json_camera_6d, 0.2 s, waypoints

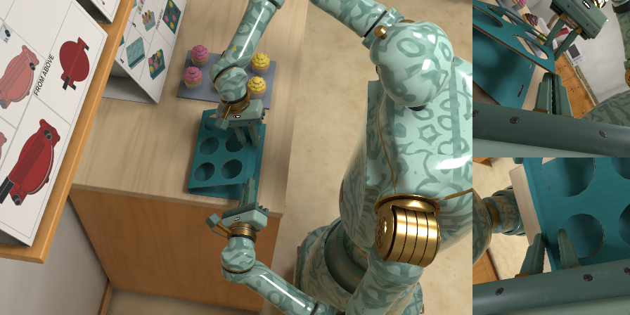R 35 -37 1480, 26 74 62, -94 5 34, 21. L 32 66 1424, 13 -84 53, 73 -28 -63, 2. Base. Camera 1326, 2 -53 -85
{"right": {"position": [0.035, -0.037, 1.480], "rotation": [-0.221, 0.670, -0.708, -0.939, 0.049, 0.339], "gripper": 0.021}, "left": {"position": [0.032, 0.066, 1.424], "rotation": [-0.674, -0.462, -0.576, 0.728, -0.280, -0.626], "gripper": 0.002}, "base": [0.000, 0.000, 0.000]}

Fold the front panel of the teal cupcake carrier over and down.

{"right": {"position": [0.033, -0.036, 1.481], "rotation": [-0.212, 0.669, -0.713, -0.944, 0.047, 0.325], "gripper": 0.000}, "left": {"position": [0.027, 0.067, 1.426], "rotation": [-0.446, -0.522, -0.727, 0.886, -0.141, -0.442], "gripper": 0.000}, "base": [0.000, 0.000, 0.000]}
